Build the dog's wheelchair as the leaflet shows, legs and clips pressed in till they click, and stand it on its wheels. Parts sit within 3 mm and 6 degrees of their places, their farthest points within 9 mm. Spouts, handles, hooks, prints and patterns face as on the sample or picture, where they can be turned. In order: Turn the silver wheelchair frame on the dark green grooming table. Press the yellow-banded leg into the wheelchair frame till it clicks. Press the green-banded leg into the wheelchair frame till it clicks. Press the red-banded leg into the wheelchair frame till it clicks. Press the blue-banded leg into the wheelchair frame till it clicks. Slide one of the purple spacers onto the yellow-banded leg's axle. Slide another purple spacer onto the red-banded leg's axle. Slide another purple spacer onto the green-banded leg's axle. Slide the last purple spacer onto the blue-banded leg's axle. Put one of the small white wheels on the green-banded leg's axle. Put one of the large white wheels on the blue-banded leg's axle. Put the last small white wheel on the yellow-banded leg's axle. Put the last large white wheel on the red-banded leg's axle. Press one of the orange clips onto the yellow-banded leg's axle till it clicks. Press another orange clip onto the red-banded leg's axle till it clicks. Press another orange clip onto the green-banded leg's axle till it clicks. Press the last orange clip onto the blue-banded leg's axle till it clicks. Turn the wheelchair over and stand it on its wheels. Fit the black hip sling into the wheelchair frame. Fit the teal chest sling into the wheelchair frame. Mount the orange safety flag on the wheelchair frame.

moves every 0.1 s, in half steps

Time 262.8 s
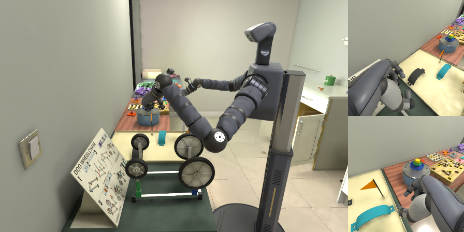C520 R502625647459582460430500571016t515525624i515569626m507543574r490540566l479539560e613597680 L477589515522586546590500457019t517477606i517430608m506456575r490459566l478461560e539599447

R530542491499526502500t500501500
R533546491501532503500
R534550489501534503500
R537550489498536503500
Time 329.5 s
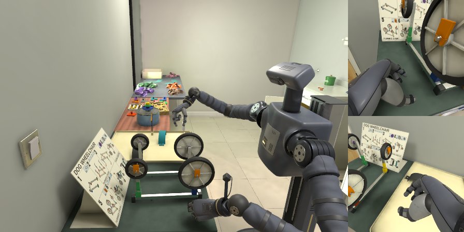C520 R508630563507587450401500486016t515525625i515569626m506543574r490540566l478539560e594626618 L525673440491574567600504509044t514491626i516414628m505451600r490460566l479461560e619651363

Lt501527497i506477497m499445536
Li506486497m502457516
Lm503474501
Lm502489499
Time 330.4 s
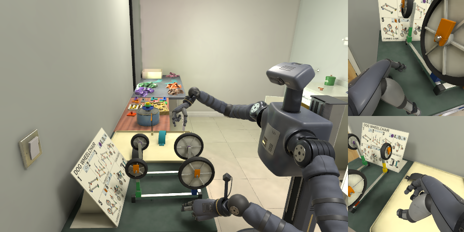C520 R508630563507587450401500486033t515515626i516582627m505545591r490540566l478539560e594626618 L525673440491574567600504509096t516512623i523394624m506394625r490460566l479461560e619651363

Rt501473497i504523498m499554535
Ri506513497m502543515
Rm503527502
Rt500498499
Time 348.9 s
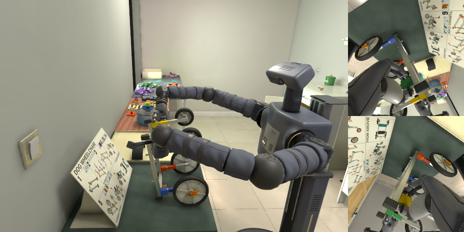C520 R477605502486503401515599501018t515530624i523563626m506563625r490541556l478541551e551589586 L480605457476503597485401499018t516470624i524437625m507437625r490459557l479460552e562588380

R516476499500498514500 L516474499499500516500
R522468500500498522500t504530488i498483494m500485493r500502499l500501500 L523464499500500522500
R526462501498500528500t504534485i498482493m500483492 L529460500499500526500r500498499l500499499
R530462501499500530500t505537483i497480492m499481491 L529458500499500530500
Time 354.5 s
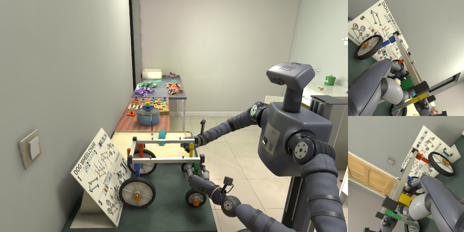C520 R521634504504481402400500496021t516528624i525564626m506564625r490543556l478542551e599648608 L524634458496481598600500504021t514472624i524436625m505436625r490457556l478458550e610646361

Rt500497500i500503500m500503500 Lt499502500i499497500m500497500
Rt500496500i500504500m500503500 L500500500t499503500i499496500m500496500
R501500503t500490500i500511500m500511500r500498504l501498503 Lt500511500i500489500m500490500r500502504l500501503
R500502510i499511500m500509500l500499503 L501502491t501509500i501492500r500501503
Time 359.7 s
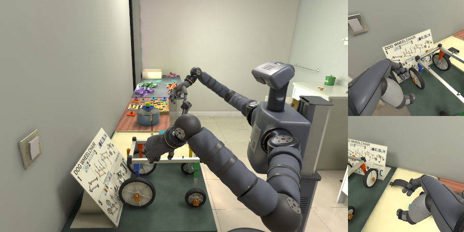C520 R507601586499586450400500503042t515518624i524576626m506575625r490541566l478539559e597604626 L487601422511586549598499479043t514482624i523425625m506425625r490460566l479461560e566605359

B504500499
R509494494 L510494492 B502500519
B504500536
R492502494 L496504495 B507500550
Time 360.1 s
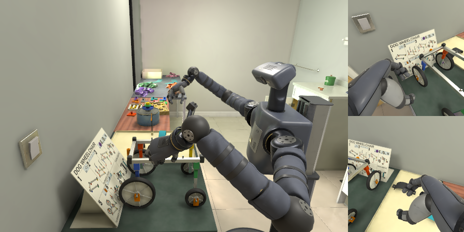C520 R501600577501586450400500496042t515518624i524576626m506575625r490541566l478539559e590604625 L492600412507587550599500486043t514482624i523425625m506425625r490460566l479461560e570605357

B509500560
B510500565
L504498498 B509500566
B509500562
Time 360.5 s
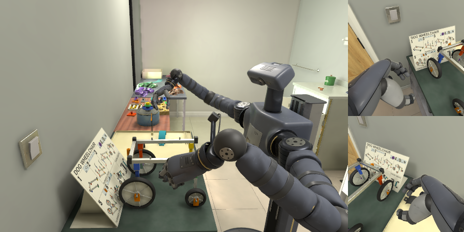C520 R481600550512587451403500477042t515518624i524576626m506575625r490541566l478539559e559604616 L506600387497586550600500506043t514482624i523425625m506425625r490460566l479461560e593605349

B508500554
B506500541
L499500502 B504500526
R502500504 L501498503
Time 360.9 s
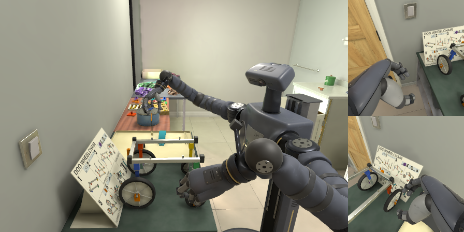C520 R472600534517587453406500466042t515518624i524576626m506575625r490541566l478539559e540604606 L515600374491586550598500517043t514482624i523425625m506425625r490460566l479461560e609605346

R503500507 L498498506
hold
hold
hold
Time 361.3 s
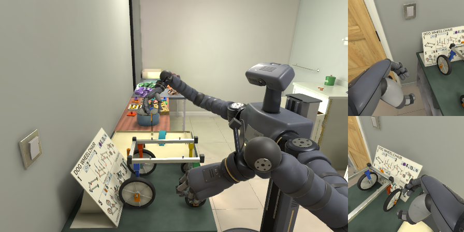C520 R472600535517587453406500466042t515518624i524576626m506575625r490541566l478539559e541604607 L515600375491586550599500517043t514482624i523425625m506425625r490460566l479461560e608605346

hold
hold
hold
R490522515504504501500t500495500i500505500m500505500
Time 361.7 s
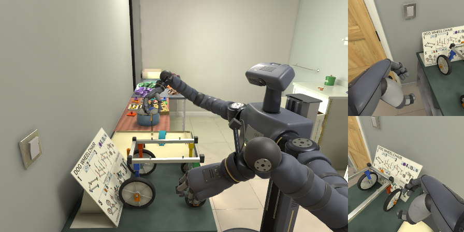C520 R472601535516587453406500467042t515518624i524576626m506575625r490541566l478539559e541604607 L515600375491586550599500517043t514482624i523425625m506425625r490460566l479461560e608605346

R476546527509508501500t500487500i500513500m500513500
R470564537511510502500t500483500i500517500m500517500
R465574544512512503500
R463578547512514503500
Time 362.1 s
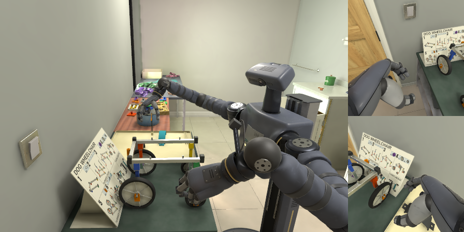C520 R465616544511591460403501475075t515502624i524593626m506592625r490541566l478539559e544605609 L515600375491586550599500517043t514482624i523425625m506425625r490460566l479461560e608605346

R462576545512514503500
R462576545515514503500
R462576545515514503500
R462578545513514502500
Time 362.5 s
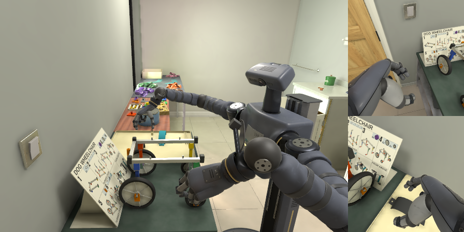C520 R456633555506595468401501485077t515501624i524593626m506593625r490541566l478539559e546607610 L515600375491586550599500517043t514482624i523425625m506425625r490460566l479461560e608605346

R462578545512514503500
R462578545514512505500
R465574544515512503500
R469566539512512503500
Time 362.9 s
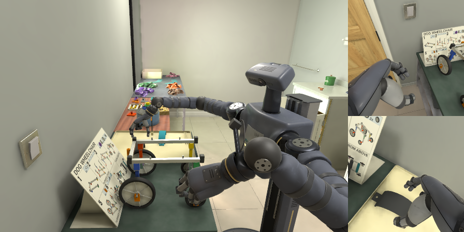C520 R448650565501597478400500495077t515501624i524593626m506593625r490541566l478539559e545611609 L515600375491586550599500517043t514482624i523425625m506425625r490460566l479461560e608605346

R474552531509510504500
R486530517506506502500
hold
hold
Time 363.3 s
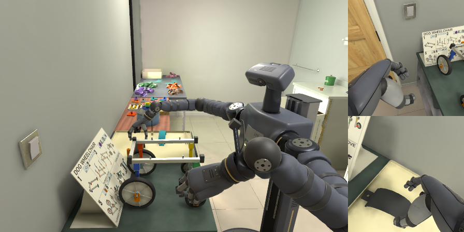C520 R445656568500598481400499498077t515501624i524593626m506593625r490541566l478539559e544612608 L515600375491586550599500517043t514482624i523425625m506425625r490460566l479461560e608605346

hold
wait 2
R499498502
hold
R500498500
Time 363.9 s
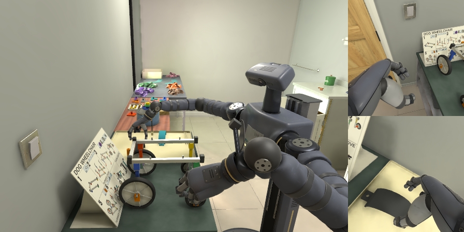C520 R445656568499598481400499498077t515501624i524593626m506593625r490541566l478539559e544612608 L515600375491586550599500517043t514482624i523425625m506425625r490460566l479461560e608605346

hold
hold
R500510500
R500522500
R500530500
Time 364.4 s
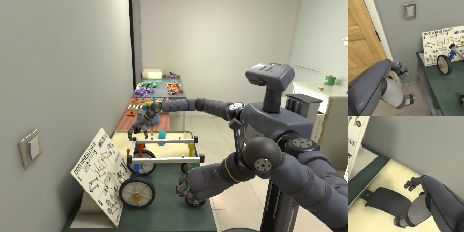C520 R445658568499598481400499498077t515501624i524593626m506593625r490541566l478539559e544613608 L515600375491586550599500517043t514482624i523425625m506425625r490460566l479461560e608605346

R500530500e502496501
R500528500e500498500
R502522501
R503520499
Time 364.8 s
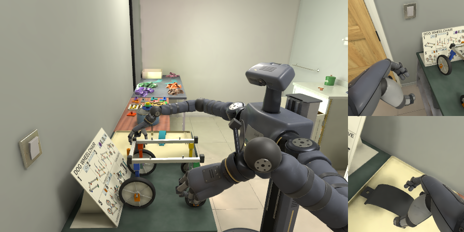C520 R445664568500598481400499498077t515501624i524593626m506593625r490541566l478539559e544613608 L515600375491586550599500517043t514482624i523425625m506425625r490460566l479461560e608605346

R500514500t500505500i500497500m500496500
R500508500i500496500m500495500
Rt500505500i500496500m500495500
Rt500505500i500496500m500495500
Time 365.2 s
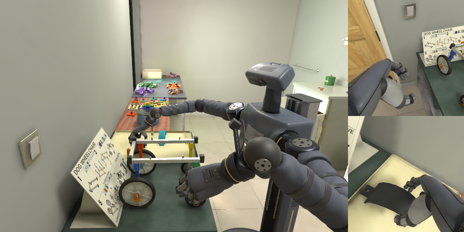C520 R445666568499598481400499498069t515505624i524590626m506589625r490541566l478539559e544614608 L515600375492586550599500517043t514482624i523425625m506425625r490460566l479461560e608605346

Rt500505500i500496500m500495500
Rt500505500i500496500m500495500
Rt499500500i500496500m500499500
Ri500496500
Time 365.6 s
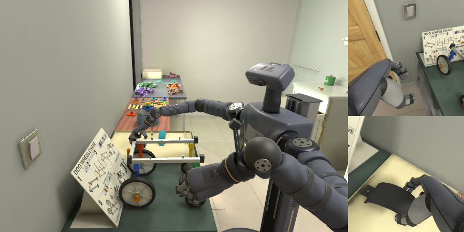C520 R445666568499598481400499498063t515507624i524585626m506585626r490541566l478539559e544614608 L515600375491586550599500517043t514482624i523425625m506425625r490460566l479461560e608605346

Rt500504500i500499500m500498500
R500500500t501514500i499497500m500494499r500500498l501501498
Rt502522498i499493499m500490498r500500497
R500494500t502523497i499490499m500489498l501500497
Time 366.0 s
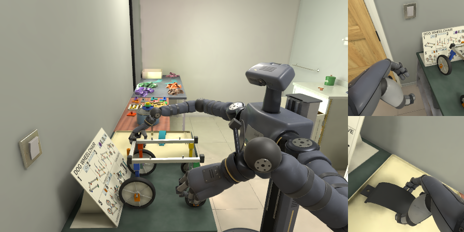C520 R445666569500598481400499498060t515510625i524585625m506585625r490541563l479540558e544614608 L515600375491586550599500517043t514482624i523425625m506425625r490460566l479461560e608605346

R500484500t501523497i499489499m500488498r500500497l500500498
R500472500m500487498r500500497l500500498
R500462500l500500498
R500458500r500500497l501501498
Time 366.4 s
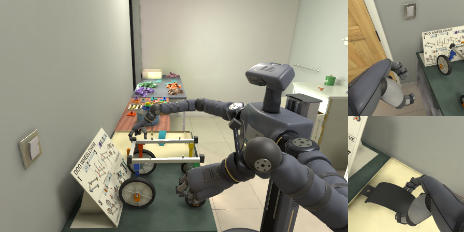C520 R445659568499598481400499498059t516510624i523585625m507585625r490541560l479540555e544613608 L515600375491586550599500517043t514482624i523425625m506425625r490460566l479461560e608605346

R500460500
R500470500r500501497l500501498
R500480500
R500490500
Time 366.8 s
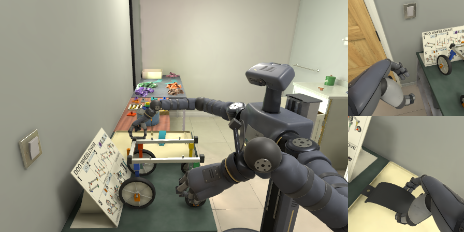C520 R445653568499598481400499498059t516510624i523585625m507584625r490541558l479541553e544611608 L515600375491586550599500517043t514482624i523425625m506425625r490460566l479461560e608605346

Rr499501498l500501498
hold
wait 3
R503502499
hold
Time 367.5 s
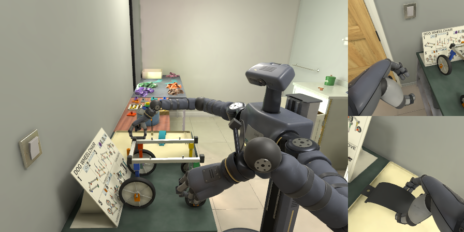C520 R445654568499598481400499498059t516510624i523585625m507584625r490542556l478542551e544611608 L515600375491586550599500517043t514482624i523425625m506425625r490460566l479461560e608605346

hold
hold
R500486490493502500500 L491498520509500501500t501509500i500491500m500491500
R500468478486502500500 L481496543518502502500t501517500i500483500m500483500
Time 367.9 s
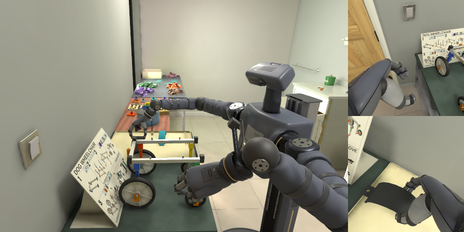C520 R445652567499597477400499499059t516510624i523585625m507584625r490542556l478542551e544611608 L513600378491584554599500517052t515487624i524420625m506420625r490460566l479461560e608605346

R503448463478504500500 L470494565526504501500t500517500i500483500m500482500
R505432450470506501500 L463492579532504503500t500511500i500489500m500489500
R508426445464506502500 L461492585537502503500
R512426443464506502500 L461490585537502503500
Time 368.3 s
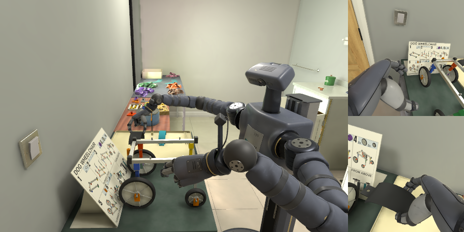C520 R446637555497590456400499504059t515510624i523585625m507585625r490542556l478542551e544610608 L505597396491568573599498514081t515501624i524405625m506405625r490460566l479461560e600608347

R517430444464504502500 L460492587537504503500
R519436443464504502500 L460492587537504503500
R522438443464506502500 L460492587537504503500e459520513
R526440440464504502500 L460492587537502503500e457524517
